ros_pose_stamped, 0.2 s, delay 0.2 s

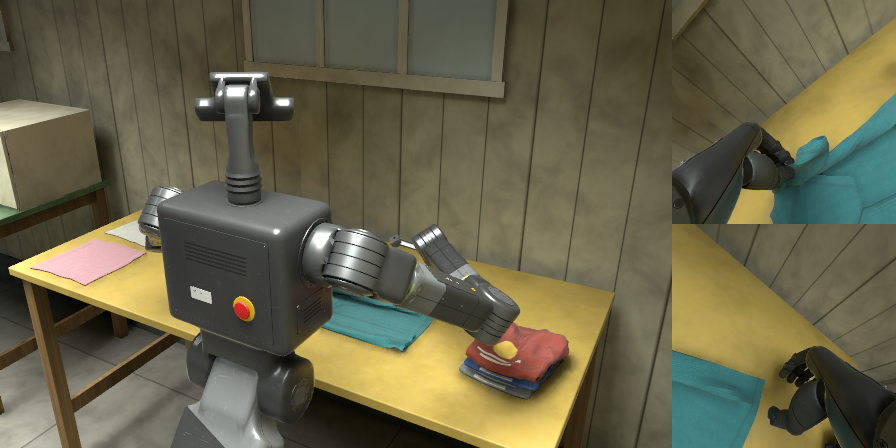R 557 -158 73, 0 0 -100, 100 1 0, 44, tips 15 17 124, 21 76 125, 4 77 125, -13 77 121, -28 78 109. L 488 161 103, 26 0 -96, -96 -1 -26, 0, tips 16 -40 125, 22 -53 126, 5 -51 127, -13 -47 122, -28 -49 109. Base. Camera -831 -707 905, 78 49 -39, 52 -85 -2
right_pose: {position: {x: 0.5567, y: -0.1583, z: 0.0726}, orientation: {x: 0.703, y: 0.711, z: -0.001, w: 0.000}}
right_gripper: {position: 0.0441}
right_thumb: {thumb_x: 0.0152, thumb_y: 0.0173, thumb_z: 0.1241}
right_index: {index_x: 0.0209, index_y: 0.0762, index_z: 0.1252}
right_middle: {middle_x: 0.0036, middle_y: 0.0766, middle_z: 0.1250}
right_ring: {ring_x: -0.0126, ring_y: 0.0771, ring_z: 0.1212}
right_little: {little_x: -0.0276, little_y: 0.0784, little_z: 0.1090}
left_pose: {position: {x: 0.4877, y: 0.1609, z: 0.1033}, orientation: {x: -0.704, y: 0.697, z: -0.093, w: 0.095}}
left_gripper: {position: 0.0000}
left_thumb: {thumb_x: 0.0157, thumb_y: -0.0399, thumb_z: 0.1255}
left_index: {index_x: 0.0223, index_y: -0.0526, index_z: 0.1263}
left_middle: {middle_x: 0.0052, middle_y: -0.0508, middle_z: 0.1266}
left_ring: {ring_x: -0.0125, ring_y: -0.0466, ring_z: 0.1219}
left_little: {little_x: -0.0278, little_y: -0.0486, little_z: 0.1093}
base: {forward: 0.0000, left: 0.0000, turn_left: 0.000}

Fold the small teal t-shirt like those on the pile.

right_pose: {position: {x: 0.5568, y: -0.1586, z: 0.0724}, orientation: {x: 0.703, y: 0.711, z: -0.001, w: 0.000}}
right_gripper: {position: 0.0443}
right_thumb: {thumb_x: 0.0151, thumb_y: 0.0174, thumb_z: 0.1241}
right_index: {index_x: 0.0205, index_y: 0.0765, index_z: 0.1249}
right_middle: {middle_x: 0.0036, middle_y: 0.0767, middle_z: 0.1250}
right_little: {little_x: -0.0271, little_y: 0.0783, little_z: 0.1097}
left_pose: {position: {x: 0.4566, y: 0.1613, z: 0.0900}, orientation: {x: -0.701, y: 0.695, z: -0.110, w: 0.113}}
left_gripper: {position: 0.0003}
left_thumb: {thumb_x: 0.0212, thumb_y: -0.0850, thumb_z: 0.0987}
left_index: {index_x: 0.0180, index_y: -0.0266, index_z: 0.1132}
left_middle: {middle_x: 0.0049, middle_y: -0.0360, middle_z: 0.1185}
left_ring: {ring_x: -0.0125, ring_y: -0.0465, ring_z: 0.1219}
left_little: {little_x: -0.0278, little_y: -0.0493, little_z: 0.1092}
base: {forward: 0.0000, left: 0.0001, turn_left: 0.000}
